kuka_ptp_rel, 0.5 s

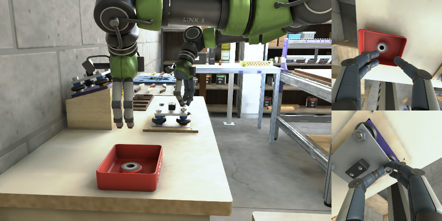R joints -7 17 68 38 -72 104, 578 -91 68, -1 -1 -100, -25 -97 1, 7, tips 0 -12 144, 12 12 146, -12 12 146. L joints 25 19 75 40 -94 90, 562 366 125, 0 0 -100, 38 -93 0, 32, tips 0 25 145, 12 -25 146, -12 -25 147. Torso joints 829. Base. Camera 259 896 291, 36 -90 -24, -93 -37 0

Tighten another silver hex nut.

R: PTP_REL {A1 -4.75, A2 -4.39, A3 5.80, A4 -26.36, A5 18.00, A6 51.23}
R: GRIP(0.0)
R: SET_thumb({thumb_x 0.0, thumb_y 4.0, thumb_z -1.9})
R: SET_index({index_x 0.0, index_y -3.0, index_z -1.3})
R: SET_middle({middle_x 0.0, middle_y -2.8, middle_z -1.2})
